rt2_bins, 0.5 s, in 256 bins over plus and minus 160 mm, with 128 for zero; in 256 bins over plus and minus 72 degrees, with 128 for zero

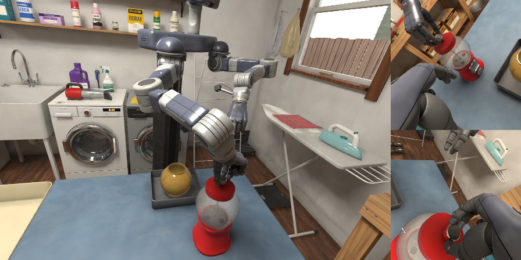R 533 -443 1090, 0 1 -100, 9 100 1, 25, tips 15 27 125, 24 67 126, 6 66 125, -10 40 66, -22 39 60. L 430 -200 1110, 0 0 -100, -38 93 0, 96, tips 15 13 123, 24 -106 124, 6 -106 125, -10 -40 66, -21 -39 60. Base. Camera 715 -890 1468, -50 75 -43, 81 58 9

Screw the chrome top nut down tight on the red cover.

0 128 128 127 127 128 103 237 129 139 124 127 120 126 128 125 126 128 128 126 129 128 126 128 128 128 128 128 128 0 128 128 128 128 128 128 128 128 128 128 128 128 128 128 128 128 128 128
